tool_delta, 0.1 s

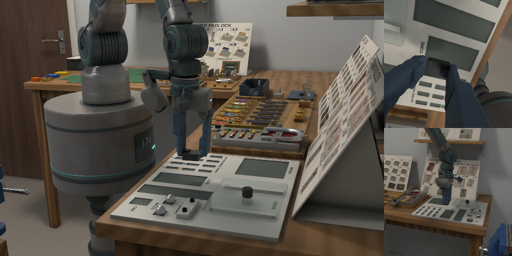R -28 347 984, -5 100 3, -95 -5 32, 37. Base. Camera 423, -1 29 96, 100 3 0

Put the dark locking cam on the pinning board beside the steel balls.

R547520501500501500489 B500500500
